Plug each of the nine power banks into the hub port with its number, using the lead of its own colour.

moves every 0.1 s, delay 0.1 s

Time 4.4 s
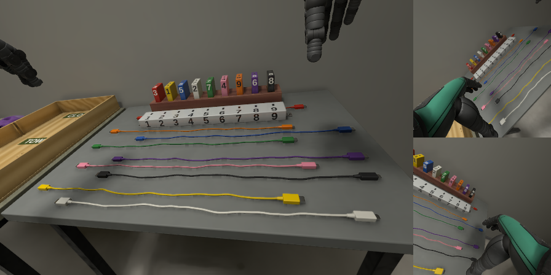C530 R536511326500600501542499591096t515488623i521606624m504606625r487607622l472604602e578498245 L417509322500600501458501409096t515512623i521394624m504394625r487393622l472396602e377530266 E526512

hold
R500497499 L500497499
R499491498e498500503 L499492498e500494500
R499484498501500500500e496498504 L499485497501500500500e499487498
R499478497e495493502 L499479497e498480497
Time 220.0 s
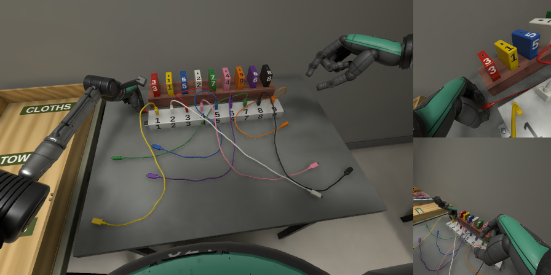C554 R563568341442582497457472586012t515527624i515567625m506544574r490540566l479539560e627525243 L443633384518598501508500400012t515472624i515434625m506457574r490460566l478461560e420578276 E492552

hold
L501503500i500501500
L502507500500501500500t501492498i501510497m500500499r500500499l500500499
L503510500t500499500i500502500m500500501r500501500l501500500
L501509500t501494499i501506499m500499500r500500499
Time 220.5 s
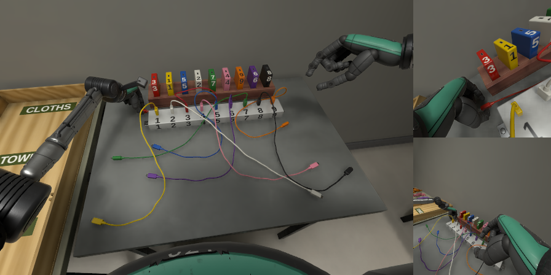C554 R563568341442582497457472586012t515527624i515567625m506544574r490540566l479539560e627525243 L444636384518598501507500400005t515468623i516439624m506457573r490460566l478461559e421578276 E492552

L500509500t501484495i502515495m500500498r500500498l500499498
L500507500t500501500i499500500m500499500r500499500l500499500
L501505500t499505502i499494502m500500501r500500501l500500501
L500505499t499507502i499492502
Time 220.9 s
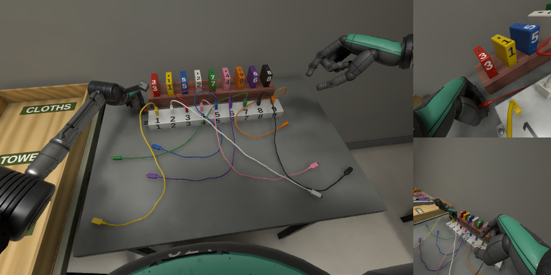C554 R563568341442582497457472586012t515527624i515567625m506544574r490540566l479539560e627525243 L444638385518598501507500400000t516465622i516443624m506456573r490460565l479460559e422578277 E492552

Lt499506502i499492502
Lt499507502i498492502
Lt499503502i499497502
Lt500498501i500501501
Lt500497501i500503501
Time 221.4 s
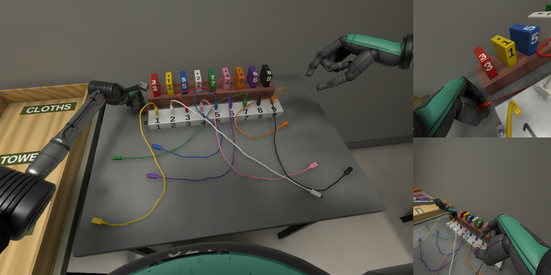C554 R563568341442582497457472586012t515527624i515567625m506544574r490540566l479539560e627525244 L444637385518598502507500400003t515466624i516440625m506456574r490460566l479461560e422578277 E492552

Lt500495500i501505500
Lt500494500i501506500
Lt500493499i501508499
Lt500495498i500505498
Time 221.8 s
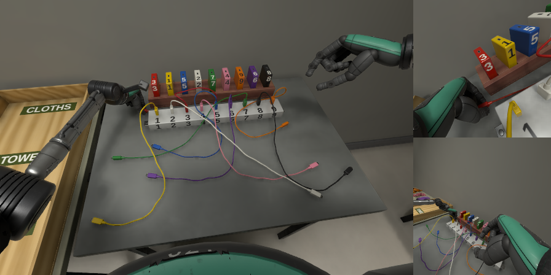C554 R563568341442582497457472586012t515527624i515567625m506544574r490540566l479539560e627525244 L444637385518598502507500400001t515465625i516442626m506456574r490460566l479461560e422578277 E492552

Lt500491497i501509497m500500498r500500498l500500498
Lt501487495i502512495m500500497r500500497l501500497
Lm500500497
Lt501486496m500500497r500500497l501499497
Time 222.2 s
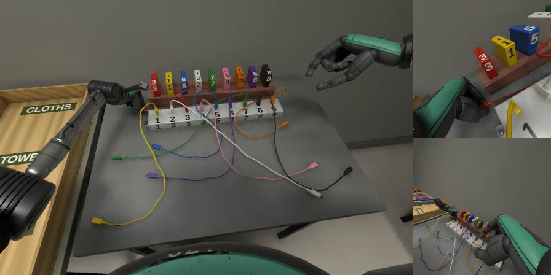C554 R563568341442582497457472586012t515527624i515567625m506544574r490540566l479539560e627525244 L444637385518598501507500400000t515465625i516444626m506456573r490460564l479461558e422578277 E492552

Lm500500497r500500497
L500506499
L500500499m500500497r500500497l500500498
L500494499
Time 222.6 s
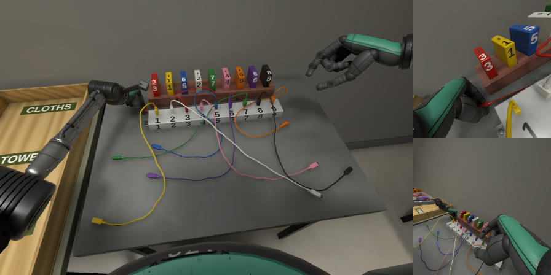C554 R563568341442582497457472586012t515527624i515567625m506544574r490540566l479539560e627525244 L444637385518598501507500400000t515464625i516444626m506456569r490460561l479460555e421578277 E492552

L499487500i502512496m500500497r500499497l500500498
L500484501t501491497i502509497m500500497l500499498
L500489500t501493498i501506498
L500495500m500500499r500499500l500499500
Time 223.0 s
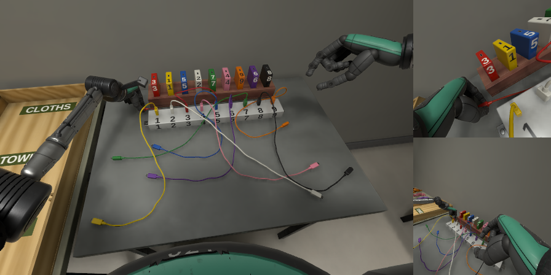C554 R563568341442582497457472586012t515527624i515567625m506544574r490540566l479539560e627525243 L444633384518598501507500400000t515464625i516444626m506456566r490459558l479460553e420578276 E492552

Lm500500501r500499501l500500501
Lm500500502
L499500499t501492497i502509497l500500501
L493499498t501490497i502511497m500500499
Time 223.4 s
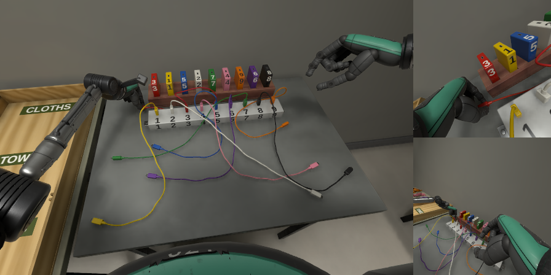C554 R563568341442582497457472586012t515527624i515567625m506544574r490540566l479539560e627525243 L444632384518598501507500400000t515464625i516443626m506456566r490458559l478459553e420578276 E492552

L485498497t501489497r499499498l500499499
L474497496i501511496m500499497l500499498
L468498495500499500500
L471506496r500499499
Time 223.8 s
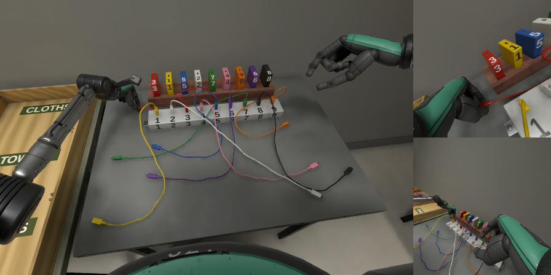C554 R563568341442582497457472586012t515527624i515567625m506544574r490540566l479539560e627525243 L436632383518598501507500400000t515464625i516444626m506455564r490457557l478458552e415577274 E492552

L480514497
L490517498
L497515499
L500509500
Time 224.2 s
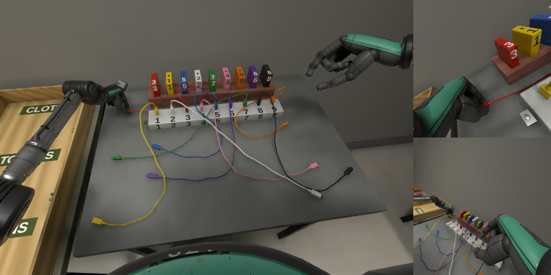C554 R563568341442582497457472586012t515527624i515567625m506544574r490540566l479539560e627525243 L429636382518598501508499400000t515464625i516444626m506455564r490457557l478458552e415577273 E492552

hold
Lt502487496i502512496m500500499r500500499
Lt502485495i502514495
L500501501t503483494i503516494
hold
